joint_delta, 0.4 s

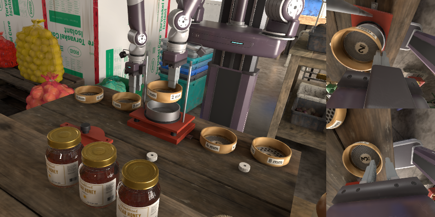R joints 25 33 55 99 -1 -7 -114, 287 -296 822, 0 0 -100, -100 1 0, 28. L joints -42 38 28 90 0 26 -48, 359 -78 921, -1 1 -100, -100 0 1, 4. Torso joints 791. Base. Camera 1164 326 1241, -80 -43 -42, -51 86 9

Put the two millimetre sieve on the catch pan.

R500500500500500499500500 L488527517493506461506496 B500500500
